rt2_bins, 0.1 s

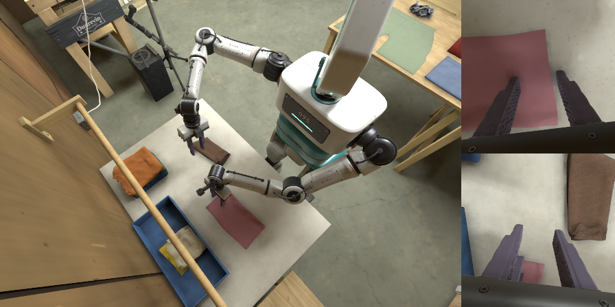R 460 -284 162, 17 17 -97, -98 0 -17, 45. L 515 -69 18, 13 8 -99, 10 -99 -7, 53. Base. Camera 611 214 1152, -24 -35 -91, -78 62 -4

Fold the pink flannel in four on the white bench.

0 128 128 128 128 128 128 166 128 128 128 128 128 128 148 128 128 128
